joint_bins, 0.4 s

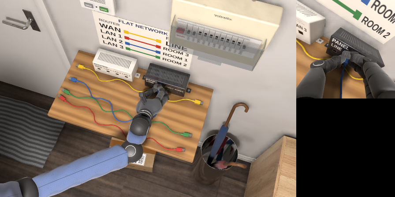R joints 14 3 68 91 -50 -43 62, 687 -801 54, 84 -28 -47, -8 -92 39, 0, tips 0 -11 176, 15 -1 173, -15 16 178. Torso joints 922. Base. Camera 34 -766 1432, 40 0 -91, 0 -100 0

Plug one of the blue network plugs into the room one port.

126 127 130 132 125 128 131 0 128 128 128 128 128 128 128 128 128 128 128 128 128
